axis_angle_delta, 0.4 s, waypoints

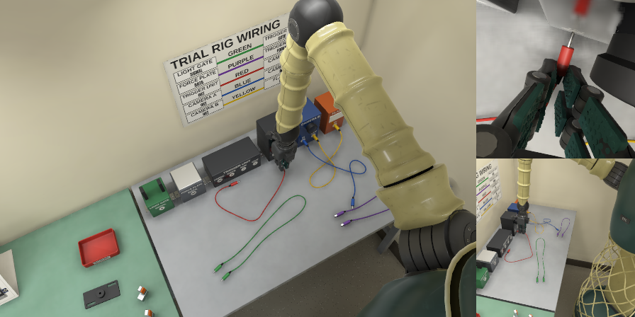R 496 -636 51, 6 -6 -100, -67 -74 0, 11. Base. Camera 300 115 1264, 25 -49 -83, -93 -35 -7

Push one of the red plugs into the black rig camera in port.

position: 0.5 -0.3 0.0; rotation: -0.24 0.59 0.77 0.4; gripper: 0.5
base: 0.1 0.0 0.0
